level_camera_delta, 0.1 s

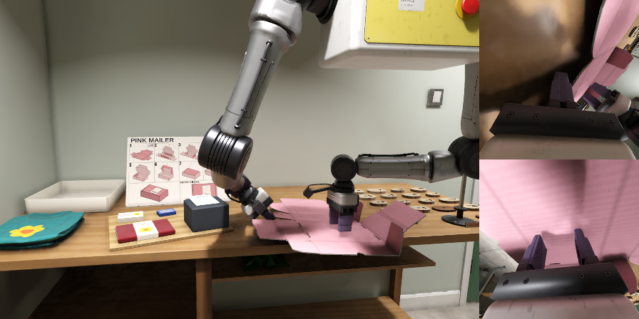R 307 327 869, 0 100 0, -12 0 99, 50. L 111 349 966, 69 72 8, 71 -69 9, 0. Base. Camera 366, 0 15 99, 100 -1 0

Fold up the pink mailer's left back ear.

R499504512500500500500 L500500499500500500501 B500500500
